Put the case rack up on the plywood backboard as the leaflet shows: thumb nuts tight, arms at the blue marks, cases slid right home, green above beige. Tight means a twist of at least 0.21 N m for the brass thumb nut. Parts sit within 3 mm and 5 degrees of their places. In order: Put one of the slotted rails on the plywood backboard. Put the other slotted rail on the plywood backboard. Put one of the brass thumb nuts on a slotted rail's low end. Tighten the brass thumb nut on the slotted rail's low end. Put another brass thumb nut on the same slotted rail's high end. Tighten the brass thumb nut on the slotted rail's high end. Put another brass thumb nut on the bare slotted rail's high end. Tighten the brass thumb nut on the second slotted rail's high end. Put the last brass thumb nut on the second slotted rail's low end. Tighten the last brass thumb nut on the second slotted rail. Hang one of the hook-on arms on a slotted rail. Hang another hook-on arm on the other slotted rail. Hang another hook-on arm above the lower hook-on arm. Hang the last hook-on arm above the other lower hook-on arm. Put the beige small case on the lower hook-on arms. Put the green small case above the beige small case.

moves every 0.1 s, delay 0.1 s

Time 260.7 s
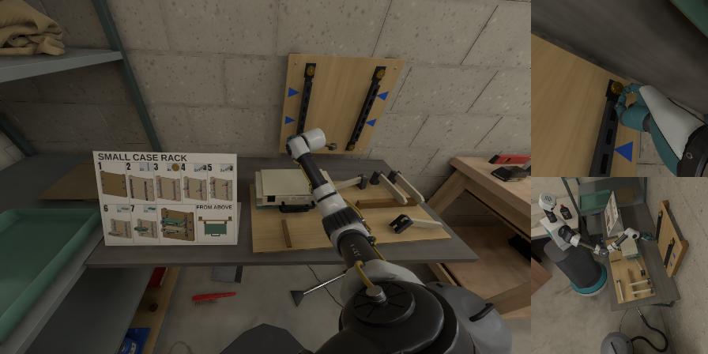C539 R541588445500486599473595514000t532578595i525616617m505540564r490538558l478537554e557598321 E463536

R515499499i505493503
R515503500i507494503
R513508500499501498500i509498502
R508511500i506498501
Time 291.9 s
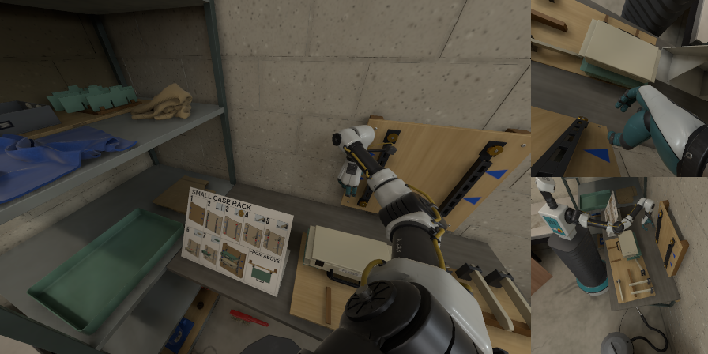C536 R590614394538585537455551427048t514515624i523578625m507578625r490540566l479539559e582577319 E463536

hold
R499498497 E493500
E472500
E442500
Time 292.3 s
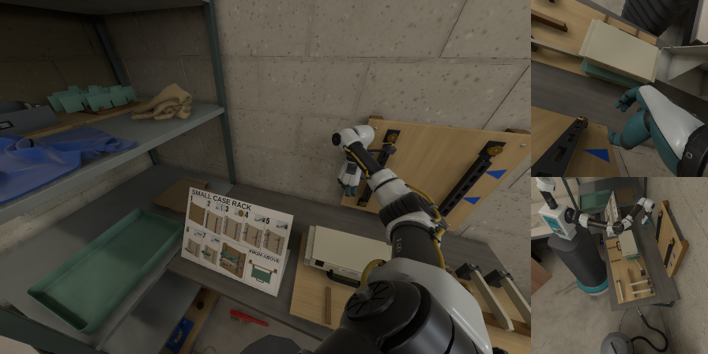C536 R589614394537585537455552427048t514515624i523578625m507578625r490540566l479539559e582577320 E463536

E419500
E415500
E435500
hold
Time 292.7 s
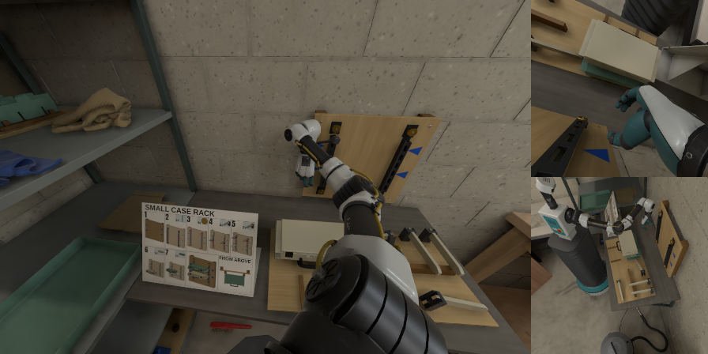C536 R540614412526585546477552418048t514515624i523578625m507578625r490540566l479539559e554577339 E447536

hold
hold
hold
hold
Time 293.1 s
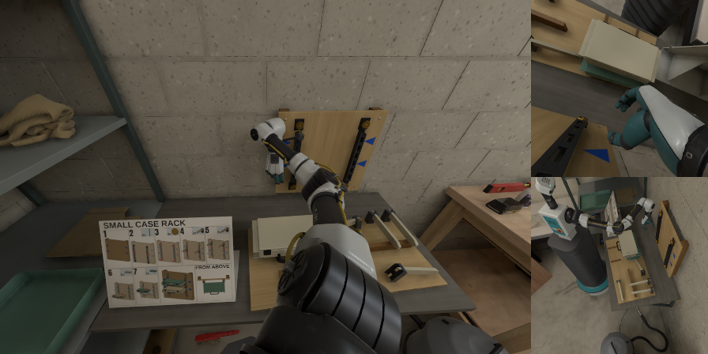C536 R516614416520585549488552415048t514515624i523578625m507578625r490540566l479539559e539577345 E440536

hold
R502499497500500499500
R511505494498499496500
R523511490497498492500
R536519486495498488500
R546522483493497485500
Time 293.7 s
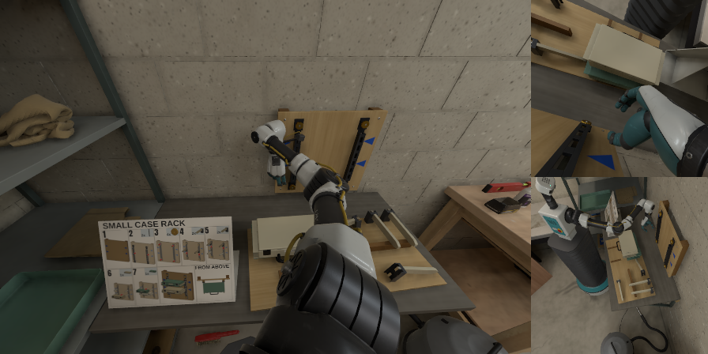C536 R520617415524585547491550414048t514515624i523578625m507578625r490540566l479539559e542576344 E440536

R552525481491497483500
R556525480490497481500
R557524479489497480500
R558523477489497480500
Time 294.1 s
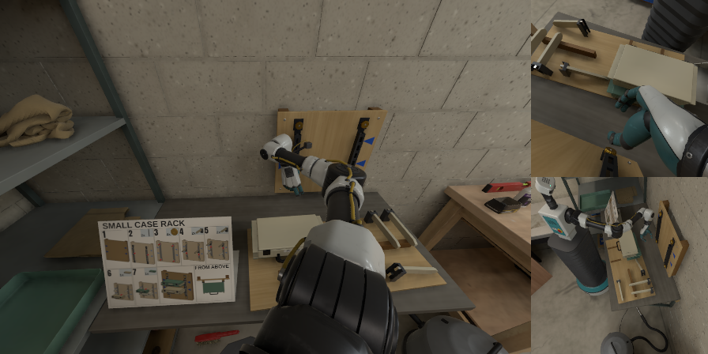C536 R540627409541582539506541409048t514515624i523578625m507578625r490540566l479539559e550570342 E440536

R558521476489497482500
R559518475488498483500
R559517474488499485500
R557518472489499487500
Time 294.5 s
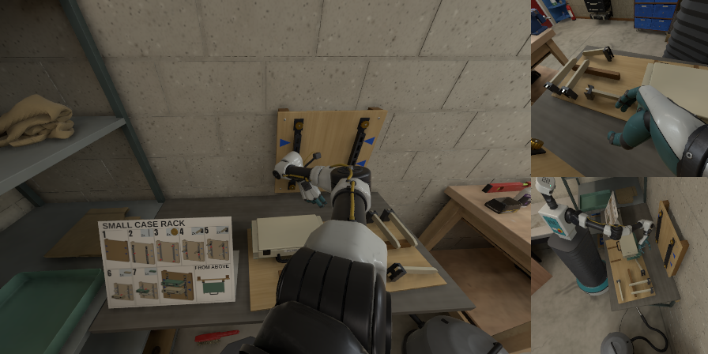C536 R565636400560574529518523404048t514515624i523578625m507578625r490540566l479539559e554571340 E440536

R553519470490499487500
R544519469492499488500
R531517472494498491500
R521513477496498493500
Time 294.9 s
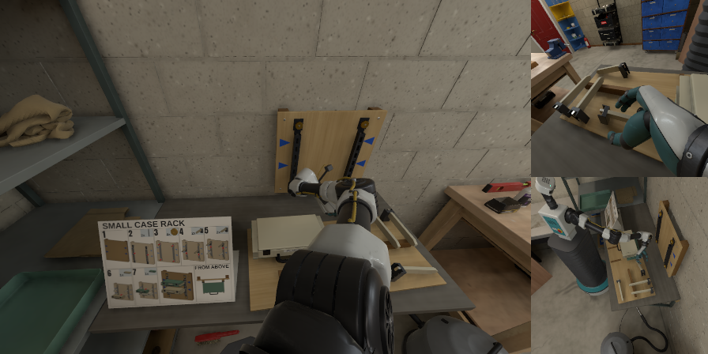C536 R587645390572566520522505403048t514515624i523578625m507578625r490540566l479539559e559578335 E440536

R510507485498499496500
R502501492500500498500
hold
hold
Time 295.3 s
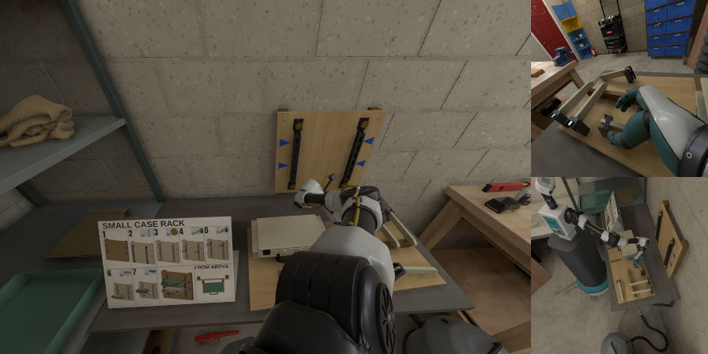C536 R593649384576562519524500403048t514515624i523578625m507578625r490540566l479539559e561581333 E440536

hold
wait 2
R497496498
R496495498
hold
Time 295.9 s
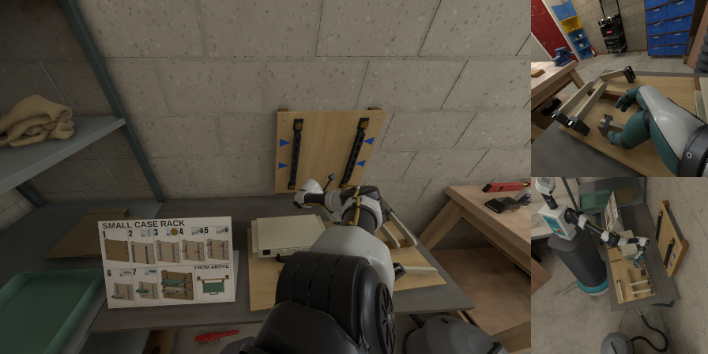C536 R592649384576562519524501403048t514515624i523578625m507578625r490540566l479539559e561581333 E440536

hold
hold
R508503500
R515509502
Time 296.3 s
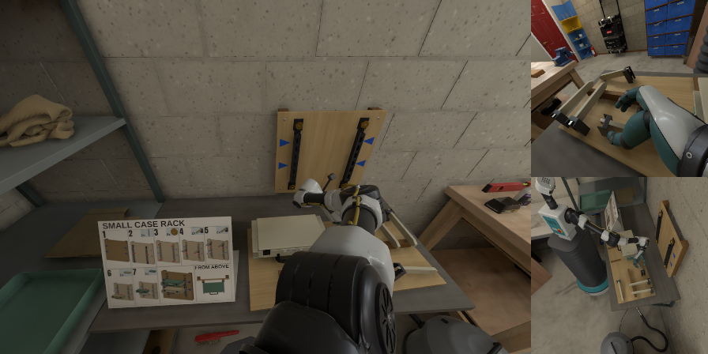C536 R592649385576562519524501403048t514515624i523578625m507578625r490540566l479539559e561580333 E440536

R516512501
R513510501
R511507501
R509506500
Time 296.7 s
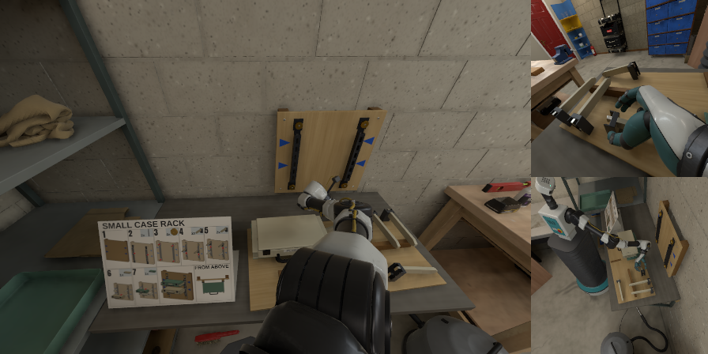C536 R599654386576562519523501403048t514515624i523578625m507578625r490540566l479539559e557592330 E440536

R505502498
hold
R500499497
Rl500500501
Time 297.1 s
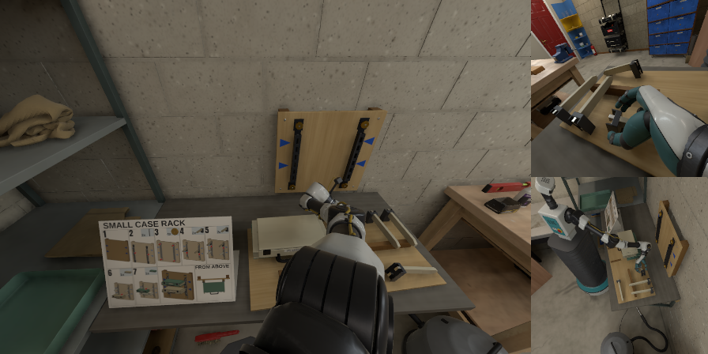C536 R601655387576562519524500403048t514515624i523578625m507578625r490540566l479539559e554596330 E440536

hold
R500499497t501505500i500495500m500496500
R502500497
R503501497m500496500
Rt500504500i500496500m500496500
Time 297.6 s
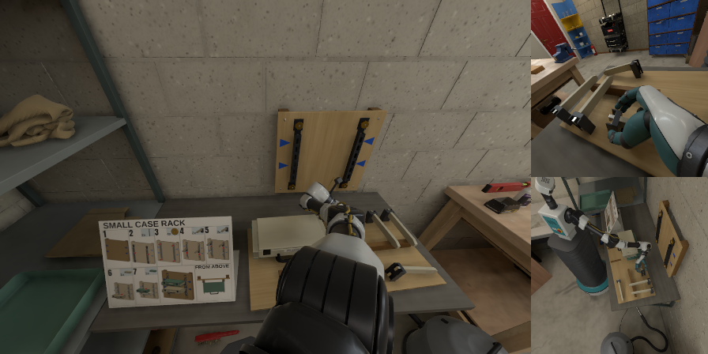C536 R601656387576563519524500403042t515518624i523574625m507575625r490540566l479539559e553596330 E440536

Ri500496500m500496500
Rt500503500i500496500m500496500
Rt500503500i500501500m500496500
Rt500504500m500501500
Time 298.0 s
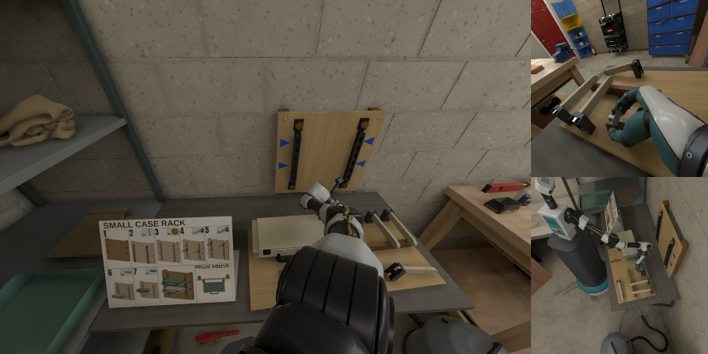C536 R602656387576563518524500403034t515522624i524571625m507571625r490540566l480539559e552597331 E440536

Rt501513497i499493498m499494498r500500499l499500500
Rt502527491i499485496m499487495r500500497l500500498
Rt504538484i498480494m499480492
Rm499482493r500500497l500500498
Rt503538485i498481495m499482493r500500497l500500498
R499497497l500500498
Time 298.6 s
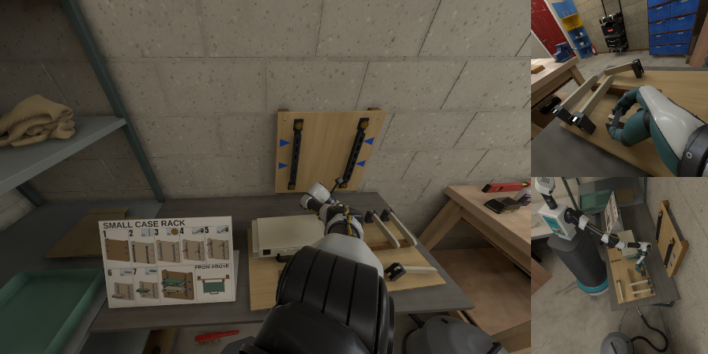C536 R602656387576563519524500403030t516524624i523569625m506569624r490540563l480539557e552597330 E440536

R499486497t503538484r500500497l500500498
R500474498502501499500
R499464499506503497500i498481494r500500497l500501498
R496463499510506496500
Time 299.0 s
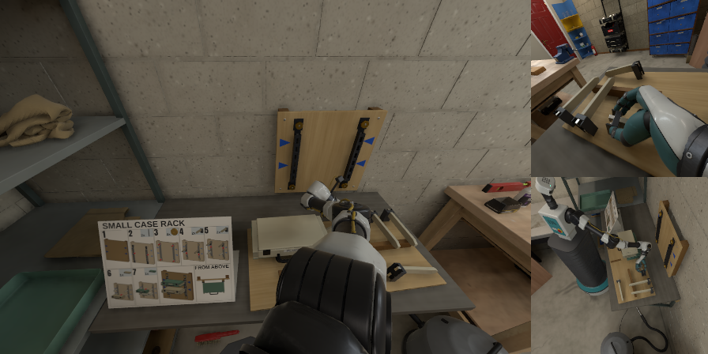C536 R602652387576562519524501403030t514525624i524569625m506570625r491540560l479540554e558591330 E440536

R492471500515509494500
R489480502519512493500m500480492r499501498l500501498
R486487503522514493500
R484488504524514493500
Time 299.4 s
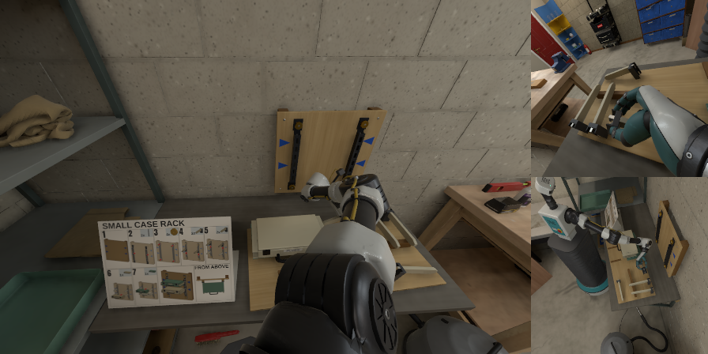C536 R601642389583552521514518403030t514525624i524569625m506570625r490540558l479541552e561574335 E440536

R481489504523514493500t506537484r500502499
R478489503523514493500
R476490502523514494500
R476488503524513494500t508537485m498479491
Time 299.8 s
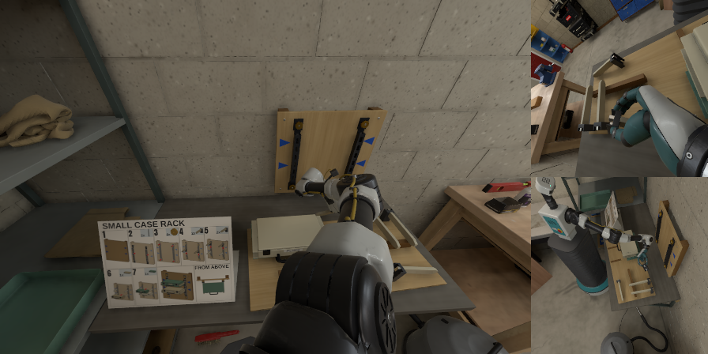C536 R594639391591537518498548412029t513525624i524569625m508570625r490542556l479541551e559575336 E440536

R478489503522513495500
R480490502520512495500
R484492501517509496500
R487493500513507497500
